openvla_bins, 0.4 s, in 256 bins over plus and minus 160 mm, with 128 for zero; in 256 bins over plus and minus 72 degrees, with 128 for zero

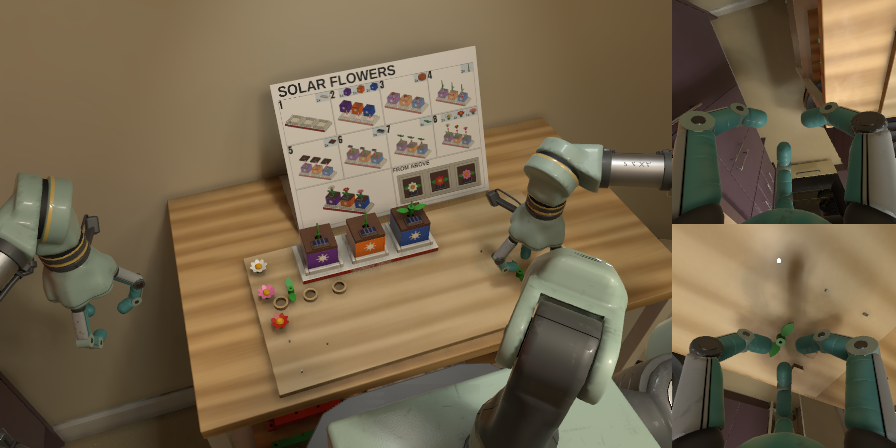R 343 78 1030, 3 69 72, 97 -21 16, 29, tips 0 -23 133, 20 11 133, -19 12 133. L -343 144 843, 3 69 73, 82 -43 37, 42, tips 0 29 133, 25 -14 133, -25 -14 133. Base. Camera 847, -3 -69 -73

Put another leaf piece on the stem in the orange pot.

128 134 135 128 128 128 53 128 128 128 128 128 128 128 128 128 128 128 128 128 128 128 75 128 128 128 128 128 128 128 128 128 128 128 128
